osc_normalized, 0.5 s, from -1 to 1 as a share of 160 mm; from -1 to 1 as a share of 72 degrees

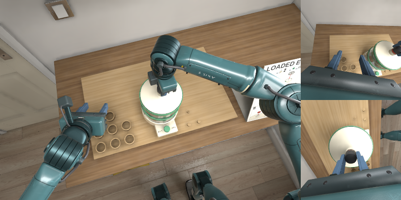R 535 33 1123, 0 0 -100, -100 -3 0, 33. L 517 263 1157, 69 -22 -69, -31 -95 -1, 54. Base. Camera 293 134 1682, 35 -8 -93, -28 -96 -2

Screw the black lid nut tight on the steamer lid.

[0.003, 0.002, -0.002, -0.003, 0.007, -0.254, 1.00, 0.000, 0.000, 0.000, 0.000, 0.000, 0.000, 0.02, 0.000, 0.000, 0.000]
